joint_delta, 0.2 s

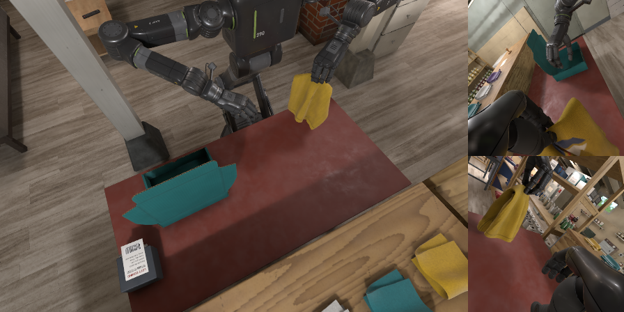R joints 52 98 -62 135 106 -27 -25, 332 -246 233, 20 24 -95, 61 73 31, 47, tips 16 16 124, 21 78 125, 4 78 126, -13 78 122, -28 80 109. L joints 106 48 -94 127 94 -47 14, 349 37 304, 3 -11 -99, -36 92 -12, 0, tips 17 -37 125, 21 -53 126, 4 -50 127, -12 -47 122, -27 -49 109. Torso joints 339. Base. Camera 826 -492 932, -45 17 -88, 44 90 -5

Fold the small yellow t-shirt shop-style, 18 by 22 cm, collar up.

R500500500500500500500499t500500500i499500499r500500500l501500500 L530487476536410492655500t503461480i498524489m501513493r500500500l500499500 B500500500
